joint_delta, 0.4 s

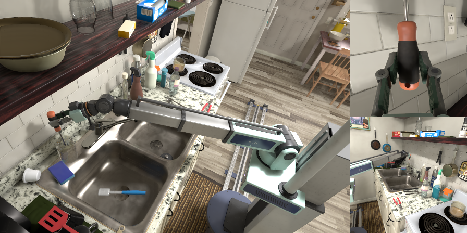R joints -25 99 206 206 20 -33 -17, 1002 488 1172, 75 55 -37, -57 82 8, 32. Torso joints 632. Camera 356 897 1864, 22 -70 -68, -90 -41 14

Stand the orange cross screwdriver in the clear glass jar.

R499457495495524539472468
